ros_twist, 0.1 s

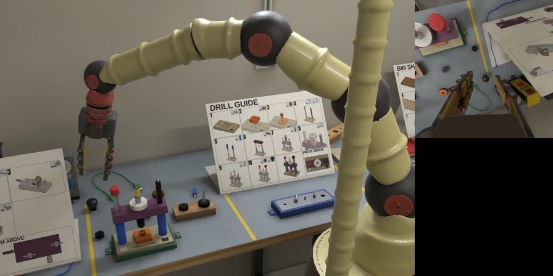R 532 579 191, 15 18 -97, 29 93 22, 52. Base. Camera -503 656 765, 83 -33 -44, -39 -92 -3

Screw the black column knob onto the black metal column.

twist: {linear: {x: 0.165, y: 0.032, z: -0.150}, angular: {x: -0.21, y: 0.17, z: -0.07}}
gripper: {position: 0.052}
cmd_vel: {linear: {x: 0.000, y: 0.000}, angular: {z: 0.00}}
